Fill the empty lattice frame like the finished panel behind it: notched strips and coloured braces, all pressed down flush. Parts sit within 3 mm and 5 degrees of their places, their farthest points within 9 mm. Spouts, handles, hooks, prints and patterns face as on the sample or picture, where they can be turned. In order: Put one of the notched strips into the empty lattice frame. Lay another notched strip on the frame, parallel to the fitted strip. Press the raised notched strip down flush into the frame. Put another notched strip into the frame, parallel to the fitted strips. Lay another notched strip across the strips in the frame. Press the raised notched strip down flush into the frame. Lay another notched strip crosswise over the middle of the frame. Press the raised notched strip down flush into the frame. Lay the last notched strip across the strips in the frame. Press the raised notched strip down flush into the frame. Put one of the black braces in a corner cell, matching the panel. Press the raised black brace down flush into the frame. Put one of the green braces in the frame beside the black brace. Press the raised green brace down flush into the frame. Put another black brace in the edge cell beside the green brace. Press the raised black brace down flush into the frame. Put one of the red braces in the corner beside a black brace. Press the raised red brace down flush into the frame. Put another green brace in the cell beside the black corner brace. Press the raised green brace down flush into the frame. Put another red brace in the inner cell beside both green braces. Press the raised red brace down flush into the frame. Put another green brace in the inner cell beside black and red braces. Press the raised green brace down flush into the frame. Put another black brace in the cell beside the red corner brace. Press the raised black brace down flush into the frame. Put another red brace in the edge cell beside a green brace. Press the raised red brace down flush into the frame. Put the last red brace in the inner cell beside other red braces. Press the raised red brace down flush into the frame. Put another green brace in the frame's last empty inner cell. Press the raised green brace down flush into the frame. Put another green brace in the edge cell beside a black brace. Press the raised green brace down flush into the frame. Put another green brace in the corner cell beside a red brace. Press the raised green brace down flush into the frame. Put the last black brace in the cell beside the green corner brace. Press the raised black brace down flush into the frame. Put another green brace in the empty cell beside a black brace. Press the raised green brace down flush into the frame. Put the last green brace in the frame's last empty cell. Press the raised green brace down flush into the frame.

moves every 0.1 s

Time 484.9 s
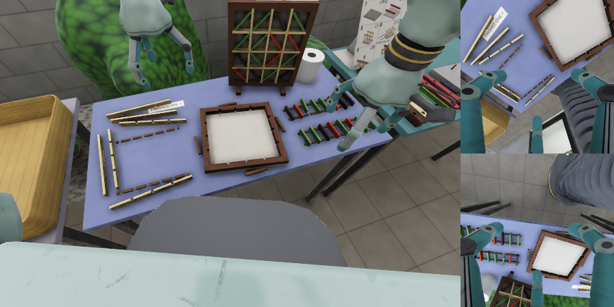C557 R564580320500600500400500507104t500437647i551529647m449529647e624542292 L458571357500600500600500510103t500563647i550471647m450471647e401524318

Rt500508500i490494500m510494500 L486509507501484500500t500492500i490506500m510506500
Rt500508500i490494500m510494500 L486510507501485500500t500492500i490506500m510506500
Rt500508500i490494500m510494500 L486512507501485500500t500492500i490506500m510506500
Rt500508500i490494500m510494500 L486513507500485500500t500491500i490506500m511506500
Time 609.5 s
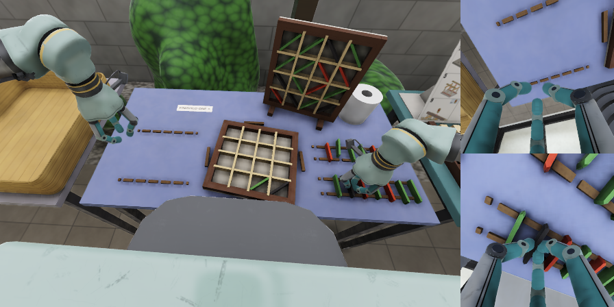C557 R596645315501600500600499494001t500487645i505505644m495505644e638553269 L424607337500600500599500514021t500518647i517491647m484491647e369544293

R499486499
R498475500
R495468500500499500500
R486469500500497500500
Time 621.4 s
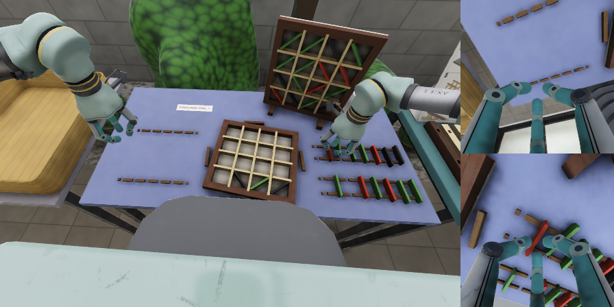C557 R588641348500600499600500493021t500482647i516509647m484509647e623553293 L424606337500600500599500514021t500518647i517491647m484491647e369544293

R499513500501500500500
R500510499
hold
hold
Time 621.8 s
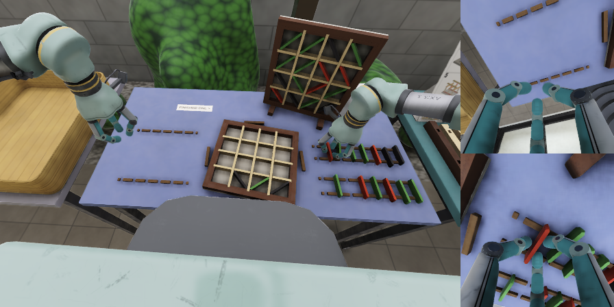C557 R588644348500600500600500493021t500482647i516509647m484509647e623555294 L424606337500600500599500514021t500518647i517491647m484491647e369544293

hold
R500499499t500504500i496498500m504497500
Rt500505500i495497500m505497500
Rt500505500
Rt500505500i495497500m505497500
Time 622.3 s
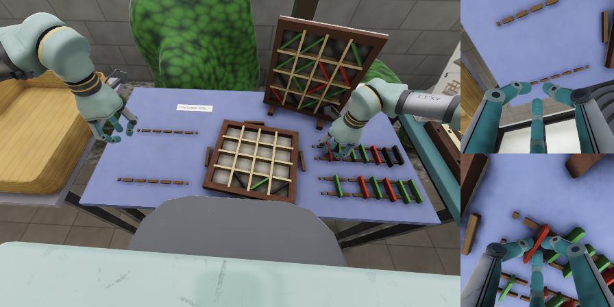C557 R588644348500600500600500493013t500486647i513507647m488507647e623555294 L424606337500600500599500514021t500518647i517491647m484491647e369544293

Rt500500499i495497500m505497500
Rt500500499i495497499m501499499
hold
Rt500513495i488492492m513492492
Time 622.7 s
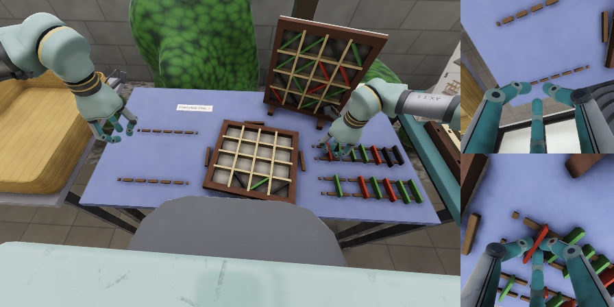C557 R588644348500600500600500493009t500485647i509506647m490506647e623555294 L424606337500600500599500514021t500518647i517491647m484491647e369544293

Rt500523488i478486482m525485482
Rt500529482i471482473m531481473
Ri473482475m527481476
Rt500526483i472482474m528481474
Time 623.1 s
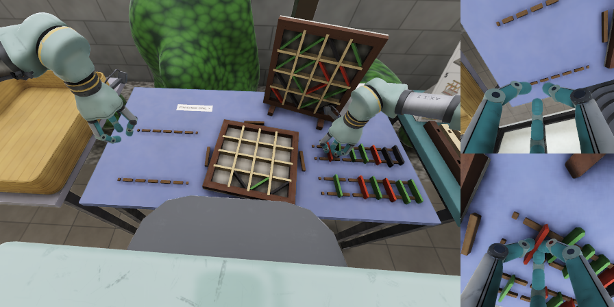C557 R588644348500600500600500493002t500488646i506505645m495505645e623555294 L424606337500600500599500514021t500518647i517491647m484491647e369544293

hold
hold
R500492499
R500485499
R499474499
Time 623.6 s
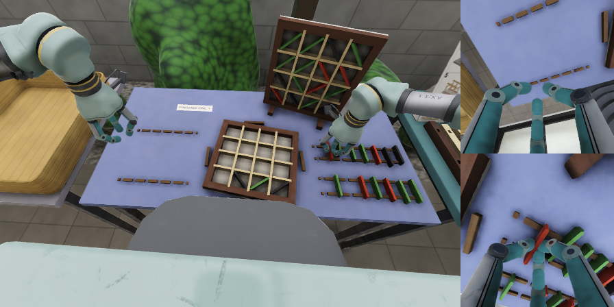C557 R588643348500600500600500493001t500488646i506505645m496505645e623554293 L424606337500600500599500514021t500518647i517491647m484491647e369544293

R497468498500499500500
R486470495500497500500
R474476492500495500500
R458485488500493500500
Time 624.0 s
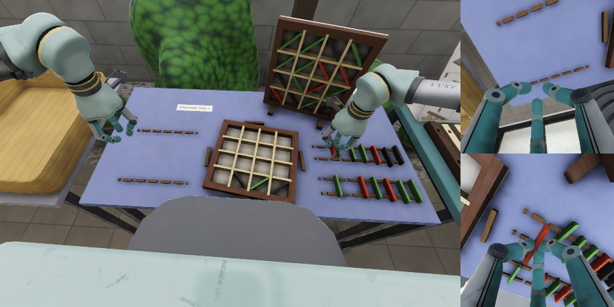C557 R584634347500600500600500496001t500488646i506505645m496505645e623549293 L424606337500600500599500514021t500518647i517491647m484491647e369544293

R446492485500490500500
R437497483499489501500e474496526
R434499482499488501500e472499528
R434499482499488501500
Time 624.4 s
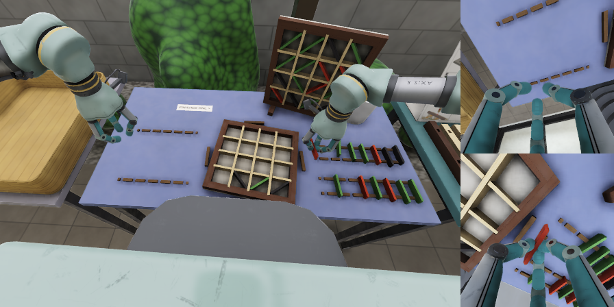C557 R566632342499600500600501507001t500488646i506505645m496505645e617548300 L424606337500600500599500514021t500518647i517491647m484491647e369544293

R434499482500488501500
R434499481500488501500
R434499481500488501500
R434499481500488501500
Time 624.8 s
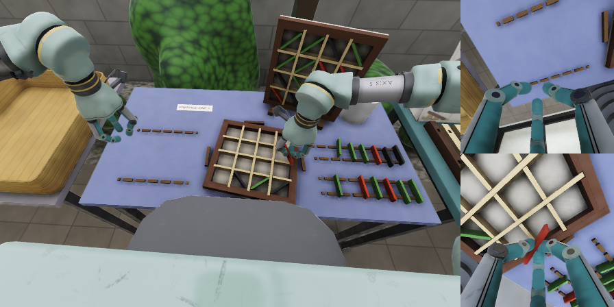C557 R544632337499600500598501521001t500488646i506505645m496505645e605549310 L424606337500600500599500514021t500518647i517491647m484491647e370544293

R434499482500488501500
R434499482500488501500
R434499482500488501500
R435501481500488501500
